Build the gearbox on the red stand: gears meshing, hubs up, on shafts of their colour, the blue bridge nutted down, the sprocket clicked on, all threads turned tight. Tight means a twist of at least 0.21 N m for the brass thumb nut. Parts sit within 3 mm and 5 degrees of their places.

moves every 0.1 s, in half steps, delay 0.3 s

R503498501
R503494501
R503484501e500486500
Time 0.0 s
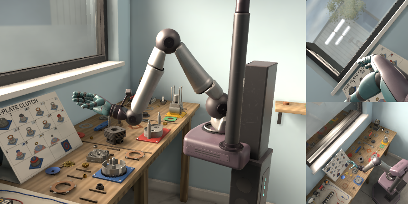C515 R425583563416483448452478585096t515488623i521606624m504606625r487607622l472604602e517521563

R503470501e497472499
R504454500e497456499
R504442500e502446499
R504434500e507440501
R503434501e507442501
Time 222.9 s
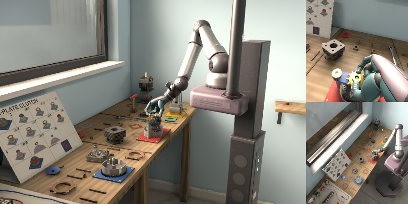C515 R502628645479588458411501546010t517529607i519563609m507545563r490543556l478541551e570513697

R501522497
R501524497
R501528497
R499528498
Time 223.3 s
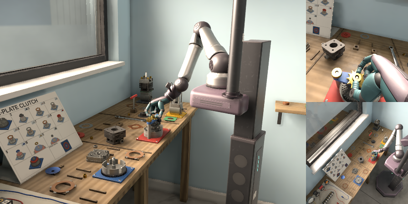C515 R502629645478588458411500546010t518529606i520563608m507545563r490543556l478541551e571515698

R499530498
R499530498
hold
R499530498
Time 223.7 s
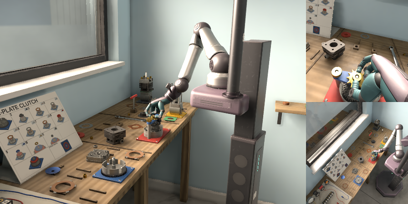C515 R502630645478588458411500546010t519530605i520564607m507545563r490543556l478541551e571516699

hold
hold
R499522498
R499516498
R498508496
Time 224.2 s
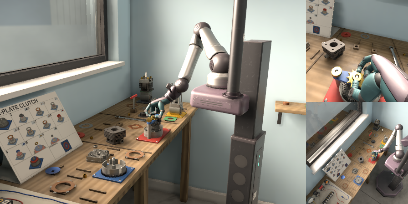C515 R502630645478588458411500546010t520530605i520564606m507545563r490543556l478541551e571516699

R498502496
R499498498
R499494498
R501494497
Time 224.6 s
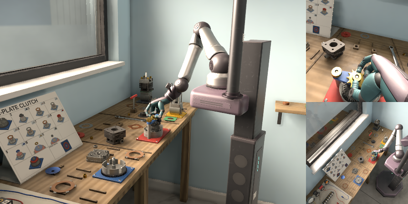C515 R502629645479588458411500546010t519530606i520563607m507545563r490543556l478541551e571515699

R501494497
R501494497t501512494i501487493
hold
hold
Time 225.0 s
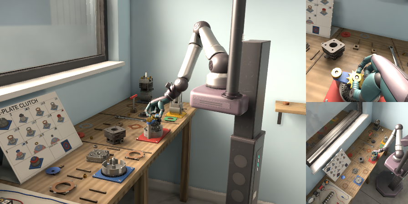C515 R502629645479588458411501547010t518529607i519563609m507545563r490543556l478541551e571514698

hold
Rt502509496i502490495
Rt501503499i501496499
Rt500499500i500501500
Rt499496501i499503500
Rt499495500i499505499
Rt499491499i498510498m500499505r500500503l500500503
Rt500495499i499507499m500499506r500499503l500499503
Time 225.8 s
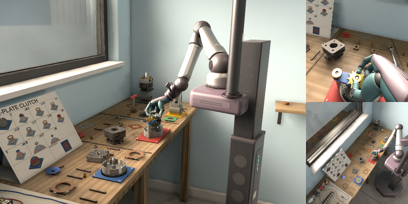C515 R502628645479588458411501546010t517529607i519563609m507545563r490543556l478541551e571514698

Rt500498499i499504499m500500506r500498507l501498506
Rm500500506r500499503l500499503
Ri500499500m500500505
Rm500499504r500500502l500500502
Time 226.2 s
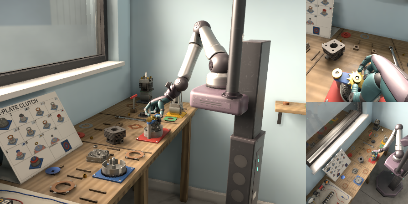C515 R502628645479588458411501546022t516521607i517572608m507544567r490542558l478541553e571513698

hold
hold
R502490499t499491505i498511507r500500502l501500502
R502478499t499486511i499512510r500500502
